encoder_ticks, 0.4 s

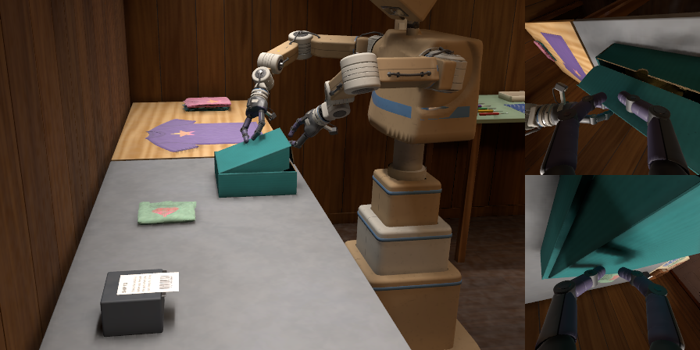R joints 95 30 -106 85 -31 12 31, 526 -72 137, 27 65 -71, -57 70 43, 18, tips 0 -19 147, 0 16 146. L joints 98 25 -115 124 -19 -36 75, 400 -11 145, 45 -66 -60, 20 73 -65, 16, tips 0 16 146, 0 -16 146. Torso joints 461. Base. Camera 746 1788 628, -13 -94 -32, -99 14 0
3133,2392,837,3019,1698,2182,2404,18,0,-19,147,0,16,146,3163,2336,737,3455,1833,1636,2901,16,0,16,146,0,-16,146,461,0,0,2048

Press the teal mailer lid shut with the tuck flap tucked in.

3129,2394,837,3023,1700,2178,2403,16,0,-17,146,0,16,146,3148,2336,734,3446,1847,1634,2881,18,0,18,147,0,-17,147,461,0,0,2048
